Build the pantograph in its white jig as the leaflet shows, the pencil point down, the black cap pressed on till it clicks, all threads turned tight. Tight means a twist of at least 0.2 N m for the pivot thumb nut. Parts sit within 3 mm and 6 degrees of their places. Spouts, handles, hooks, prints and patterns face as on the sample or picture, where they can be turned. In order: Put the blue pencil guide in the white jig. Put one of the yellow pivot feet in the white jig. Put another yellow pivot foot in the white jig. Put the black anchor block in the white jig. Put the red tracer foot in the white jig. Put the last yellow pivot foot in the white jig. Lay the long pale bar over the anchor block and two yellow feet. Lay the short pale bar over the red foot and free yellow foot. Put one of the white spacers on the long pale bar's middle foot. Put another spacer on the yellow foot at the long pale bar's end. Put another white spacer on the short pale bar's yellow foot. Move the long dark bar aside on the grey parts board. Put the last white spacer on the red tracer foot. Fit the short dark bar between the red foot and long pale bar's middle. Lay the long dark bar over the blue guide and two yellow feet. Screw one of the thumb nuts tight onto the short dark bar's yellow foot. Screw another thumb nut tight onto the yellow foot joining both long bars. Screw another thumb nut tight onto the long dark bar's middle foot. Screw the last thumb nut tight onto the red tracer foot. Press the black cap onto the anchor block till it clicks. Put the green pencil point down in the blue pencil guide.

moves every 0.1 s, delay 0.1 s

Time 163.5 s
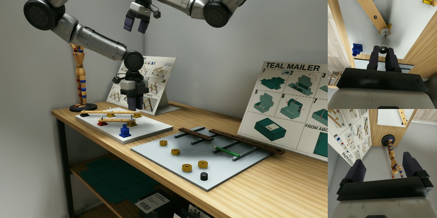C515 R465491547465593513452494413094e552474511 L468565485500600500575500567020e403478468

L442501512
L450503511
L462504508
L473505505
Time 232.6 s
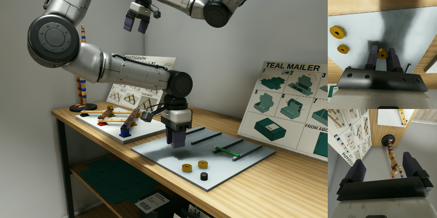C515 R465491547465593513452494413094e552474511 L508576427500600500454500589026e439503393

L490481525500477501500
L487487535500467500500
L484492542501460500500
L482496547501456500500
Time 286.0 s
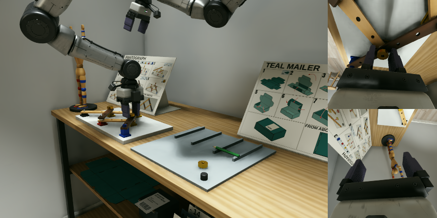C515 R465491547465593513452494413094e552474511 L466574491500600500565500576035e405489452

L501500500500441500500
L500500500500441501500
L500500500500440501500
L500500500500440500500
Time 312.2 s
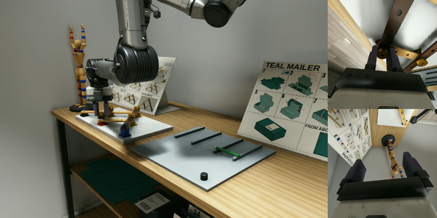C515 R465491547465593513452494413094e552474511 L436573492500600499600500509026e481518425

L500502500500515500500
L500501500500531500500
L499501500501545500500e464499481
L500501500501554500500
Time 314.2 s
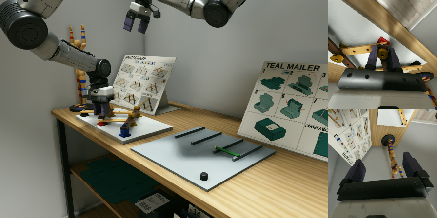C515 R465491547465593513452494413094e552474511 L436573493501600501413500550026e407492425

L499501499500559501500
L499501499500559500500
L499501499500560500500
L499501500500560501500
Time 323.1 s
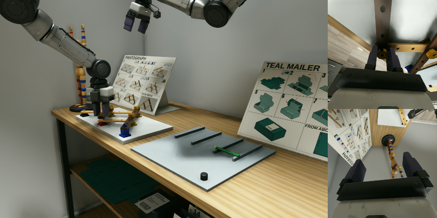C515 R465491547465593513452494413094e552474511 L436574492500600500597500477031e393474448

hold
L501499502500497500500
L500499501500484500500
L500500500500469500500
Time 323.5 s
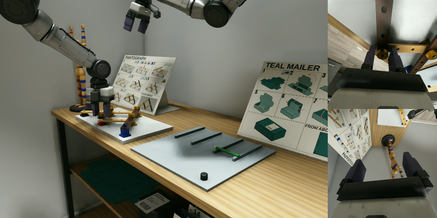C515 R465491547465593513452494413094e552474511 L436574492500600500598500481035e393474448

L500501500500455500500
L500500500500445500500
L500500500500441500500e504510484
L501500500501441500500
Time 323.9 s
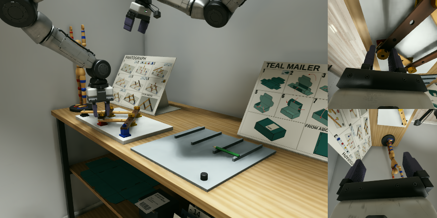C515 R465491547465593513452494413094e552474511 L436574492500600499587500549035e394476445

L501500500500441500500
L500500500500441500500
L500500501500440500500
L500500500500440500500
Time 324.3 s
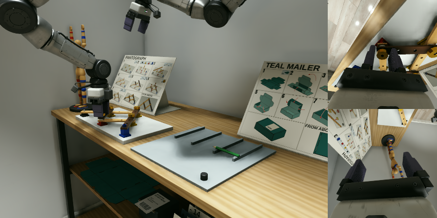C515 R465491547465593513452494413094e552474511 L436574492500600500517500599035e397481438

L500500500500440501500
L500500500500441501500
L500500500500441500500e515517480
L500500500500441500500
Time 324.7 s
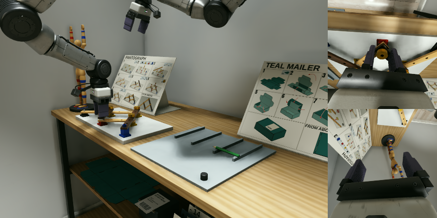C515 R465491547465593513452494413094e552474511 L436574492500600500434500575035e401486431

L500500499500440500500
L500500500500440500500
L500500500500441500500
L501500500500441501500
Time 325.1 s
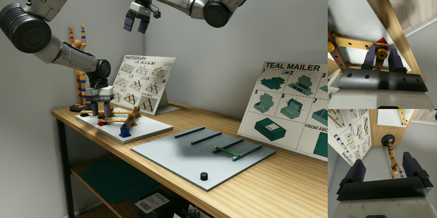C515 R465491547465593513452494413094e552474511 L436574492501600500400501496035e409494423

L501500500500440501500
L501501500500440500500
L500501500500441500500
L500500500500441501500
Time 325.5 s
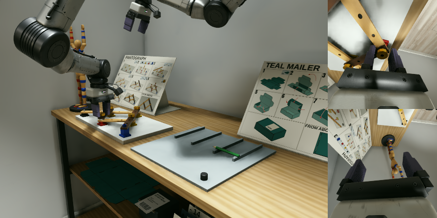C515 R465491547465593513452494413094e552474511 L436574492501600500440500420035e423503415

L500500501500441501500
L500500501500441501500
L500500500500441501500
L501500500500442501500
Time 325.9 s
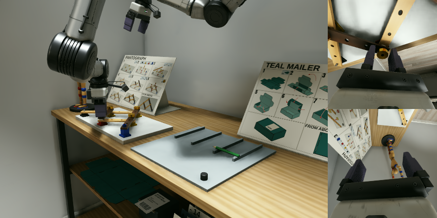C515 R465491547465593513452494413094e552474511 L436574492500600499524499403035e443512413

L501500500501450500500e542510506
L500500501501461500465
L499499501500478501500
hold
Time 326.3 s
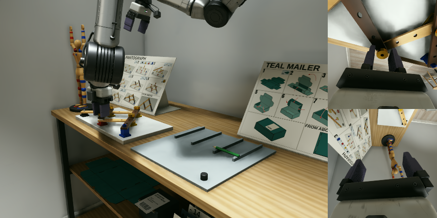C515 R465491547465593513452494413094e552474511 L436574492501600500580500440035e461517415

L500500501500499501500
L499500500500500500500
hold
hold
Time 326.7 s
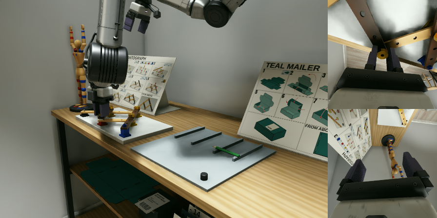C515 R465491547465593513452494413094e552474511 L436574492500600500581499442026e463517416

hold
L499500500500516501500
L499500500500533501500e470494493
L499501501500546500500
L499501501500555500500
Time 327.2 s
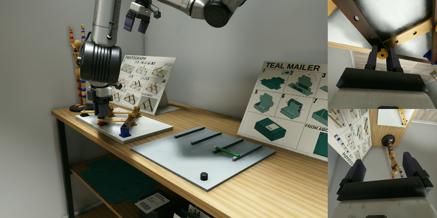C515 R465491547465593513452494413094e552474511 L436574492500600500566500425026e457516414

L500501501501559500500e449484497
L500501500501560500500
L500501500500560500500
L500501500500561500500
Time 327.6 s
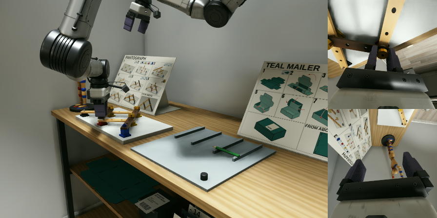C515 R465491547465593513452494413094e552474511 L436574492500600500488500401026e437510413

L500501500500560500500
L500501500500560500500
L500501500499560500500
L500501500499560500500
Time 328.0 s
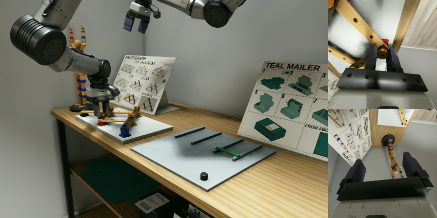C515 R465491547465593513452494413094e552474511 L436574492500600500415500447026e419501417

L500501499500560500500
L500501499500560500500
L500501499500560500500
L500501499500561501500
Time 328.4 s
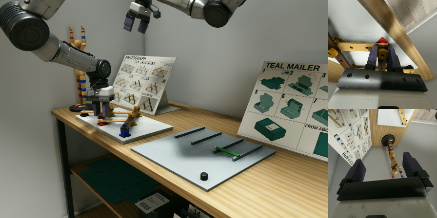C515 R465491547465593513452494413094e552474511 L436574493500600500405500532026e407492425

L499501499500560501500
L499501499499560500500
L499501500499560500500
L499501500500560501500
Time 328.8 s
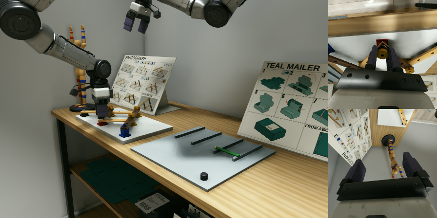C515 R465491547465593513452494413094e552474511 L436574492501600500466500594026e399484433

L499501499500560501500
L499501500500560500500
L499501500500560500500
L499501500500560501500
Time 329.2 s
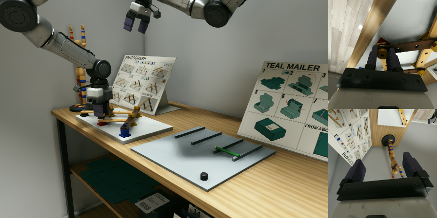C515 R465491547465593513452494413094e552474511 L436574492500600500551500586026e396479440

L499501500500560501500
L499501500500559500500
L499501500500551500500
L499501500500540500510
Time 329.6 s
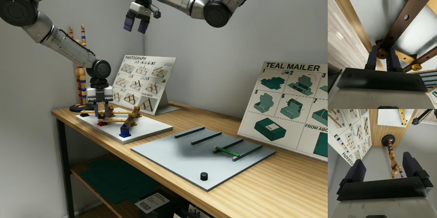C515 R465491547465593513452494413094e552474511 L436574492500600500599500515026e394475446

L499501500500523501509
L499501500500508501500
hold
hold
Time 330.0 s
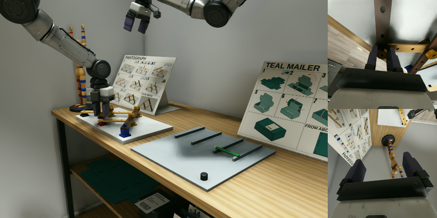C515 R465491547465593513452494413094e552474511 L436574492500600500597500477026e393474449

hold
L501500501500497500500
L501500500500484500500
L500500500500469500500
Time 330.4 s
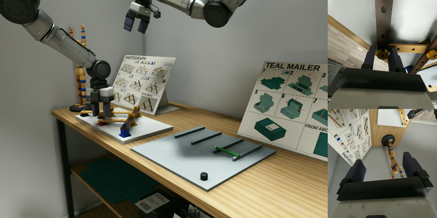C515 R465491547465593513452494413094e552474511 L436574492500600500598500479035e393474449

L500500499500455500500
L500500500500446500500
L501500500500442500500e504511484
L500500500500440500500
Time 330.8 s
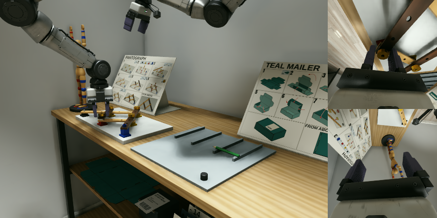C515 R465491547465593513452494413094e552474511 L436574492500600500592500539035e394476445

L500500499500440500500
L500500500500440501500
L501500501500440501500
L501500500500441500500
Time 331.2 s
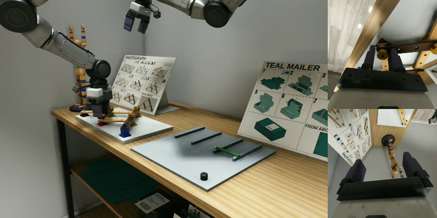C515 R464491547465593513452494413094e552474511 L436574492500600500527500596035e397481438

L500500500500441500500
L499500500500440500500
L500500500500440500500
L500500500500441501500e517517479
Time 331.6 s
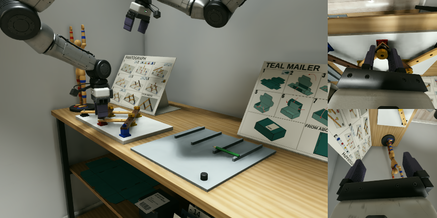C515 R465491547465593513452494413094e552474511 L436574492500600500443501582035e401486432

L501500500500441501500
L501501499500441500500
L500501500500440500500
L499500500500441501500
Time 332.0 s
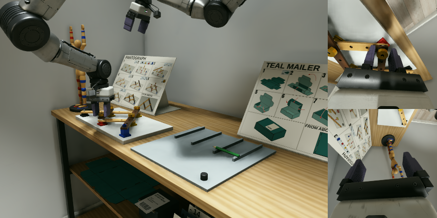C515 R465491547465593513452494413094e552474511 L436574492500600500400500507035e409494423

L500500500500441501500
L501500500500441500500
L501500500501441500500
L500500500500441501500
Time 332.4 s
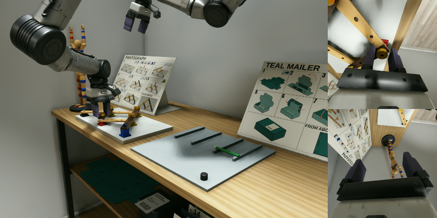C515 R465491547465593513452494413094e552474511 L436574492500600500432500427035e423503416

L500500500500441501500
L500500500500440500500
L500500500500440500500
L500500500500442501500e548514503
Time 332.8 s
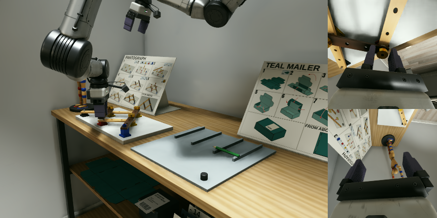C515 R465491547465593513452494413094e552474511 L436574492500600500514500401035e442512412

L501500501500451501500
L501500501500461501465
L500500501500478500500
L500500500500493500500
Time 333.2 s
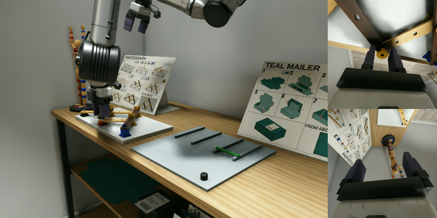C515 R465491547465593513452494413094e552474511 L436574492500600500577500436035e461516415

hold
hold
hold
hold
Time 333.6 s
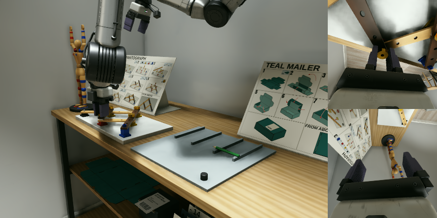C515 R465491547465593513452494413094e552474511 L436574492500600500581500442024e462517416

hold
L500500501500515500500
L500500501500532500500e470494493
L500500501501546500500
L500501501501555500500
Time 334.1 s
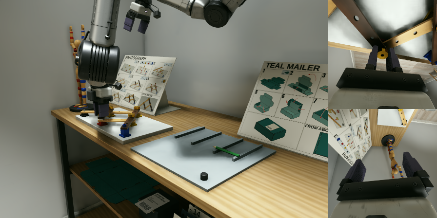C515 R465491547465593513452494413094e552474511 L436574492500600499566500425024e456516414

L500501501500559500500
L500501500500559500500e449482503
L500501500500559500500
L500501500500560500500
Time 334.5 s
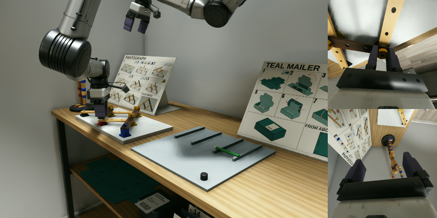C515 R465491547465593513452494413094e552474511 L436574492500600500487500401024e436509413

L500501500500560500500
L500501500499559500500
L500501500499559500500
L500501499500560500500
